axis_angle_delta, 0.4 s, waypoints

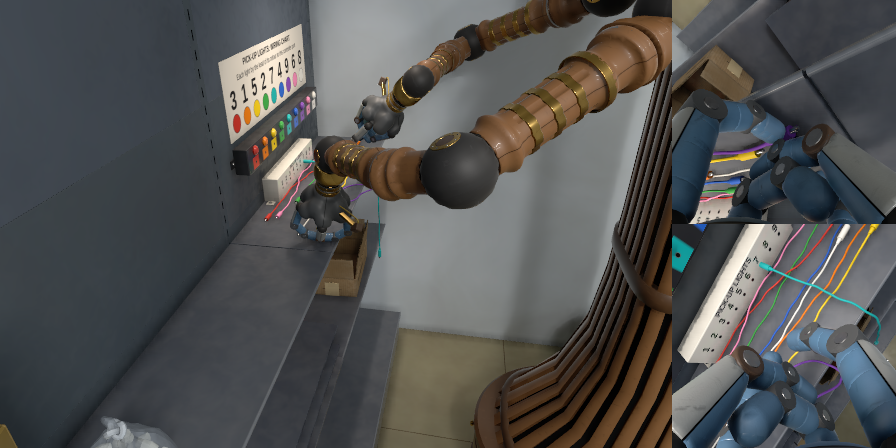R 709 -212 1143, 65 -33 -68, -66 18 -72, 0, tips 0 25 139, 17 0 179, 0 -22 92, -16 0 179. L 741 137 992, 25 -26 -93, -17 94 -30, 0, tips 0 -27 137, 13 0 159, 0 22 93, -14 0 160. Base. Camera 399 1190 1641, 24 -84 -48, -97 -24 -5

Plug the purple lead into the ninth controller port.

right position: 0.0 0.0 0.0; thumb: 0.0 0.1 -0.2; index: -0.1 0.0 0.0; middle: 0.0 0.0 0.2; ring: 0.0 0.0 0.0
left position: 0.0 0.0 0.0; thumb: 0.0 -0.4 -0.7; index: -0.4 -0.1 -0.3; middle: 0.0 0.0 0.3; ring: 0.3 0.0 -0.2
base: 0.0 0.0 0.0
